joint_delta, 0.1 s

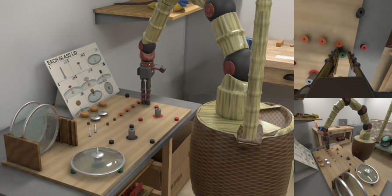R joints 38 34 23 90 0 34 -38, 504 -370 39, -1 0 -100, 0 -100 0, 33. Torso joints 255. Base. Camera -52 1391 772, 28 -89 -37, -95 -30 1

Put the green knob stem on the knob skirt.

R500502499498500502495480 B500500500
